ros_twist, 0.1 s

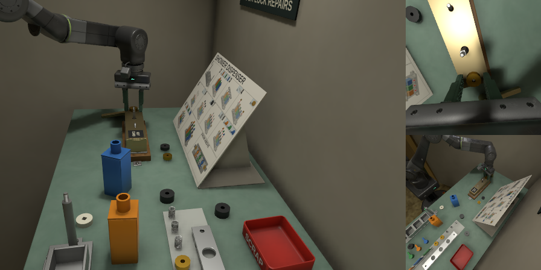R 596 402 85, -1 0 -100, -98 21 1, 37. Camera 551 -613 498, 25 86 -45, 97 -24 8

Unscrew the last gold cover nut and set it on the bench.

twist: {linear: {x: -0.003, y: 0.005, z: -0.001}, angular: {x: 0.06, y: -0.05, z: 0.00}}
gripper: {position: 0.000}
